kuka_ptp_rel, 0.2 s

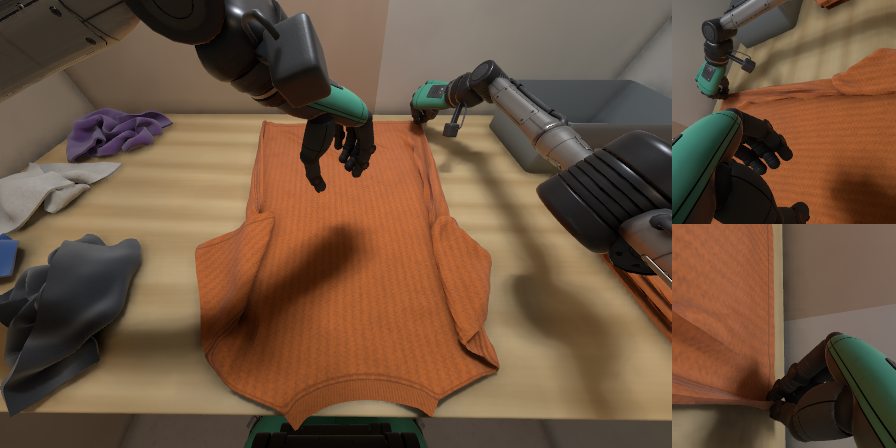R joints 96 17 -58 21 91 -41 -83, 859 -247 24, 56 -20 -80, 51 85 15, 0, tips 14 43 124, 22 52 126, 5 44 124, -13 47 121, -27 49 109. L joints 108 41 -70 121 83 -74 26, 459 -3 146, 3 1 -100, -58 82 -1, 42, tips 15 -18 124, 21 -75 125, 4 -75 125, -12 -76 122, -28 -78 109. Torso joints 123. Base. Head 0 34. Camera 213 0 346, 62 0 -78, 0 -100 0

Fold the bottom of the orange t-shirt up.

R: PTP_REL {A1 -0.08, A2 0.18, A3 -0.09, A4 0.40, A5 -0.11, A6 0.02, A7 0.30}
L: PTP_REL {A1 0.26, A2 -1.60, A3 -0.21, A4 0.64, A5 -0.65, A6 -0.39, A7 2.70}
L: GRIP(42.0)
